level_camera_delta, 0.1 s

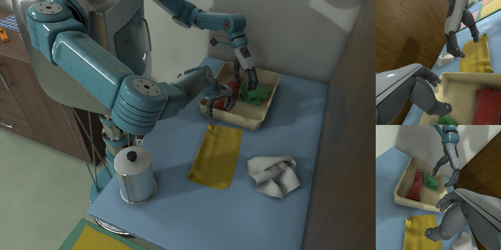R 107 661 755, 0 100 6, 81 -4 58, 58, tips 15 11 124, 21 83 125, 4 83 125. L 207 650 891, 4 100 -8, -46 9 88, 58, tips 15 -10 124, 21 -83 126, 4 -83 125. Base. Camera 1582, 0 70 72, 100 0 0

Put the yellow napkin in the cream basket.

R490505482499492500503t500499500i500502500m500501500 L492502468501513498502t500502500i500499500m500499500 B500500500
